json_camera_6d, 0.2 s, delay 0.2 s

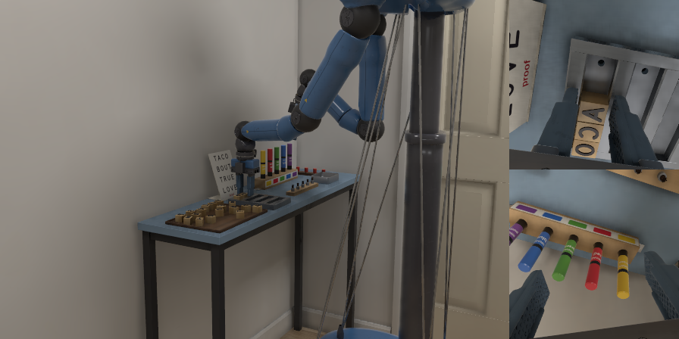R 156 -147 2443, -24 89 38, -11 36 -93, 94. L -34 82 2257, 0 98 19, 86 9 -49, 33. Base. Camera 531, 0 -98 -18
{"right": {"position": [0.156, -0.147, 2.443], "rotation": [0.965, 0.263, -0.007, -0.106, 0.363, -0.926], "gripper": 0.094}, "left": {"position": [-0.034, 0.082, 2.257], "rotation": [0.503, -0.162, 0.849, 0.864, 0.092, -0.495], "gripper": 0.033}, "base": [0.000, 0.000, 0.000]}

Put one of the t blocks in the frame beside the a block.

{"right": {"position": [0.156, -0.147, 2.442], "rotation": [0.965, 0.263, -0.007, -0.106, 0.363, -0.926], "gripper": 0.094}, "left": {"position": [-0.039, 0.060, 2.246], "rotation": [0.492, -0.163, 0.855, 0.871, 0.091, -0.484], "gripper": 0.033}, "base": [0.000, 0.000, 0.000]}
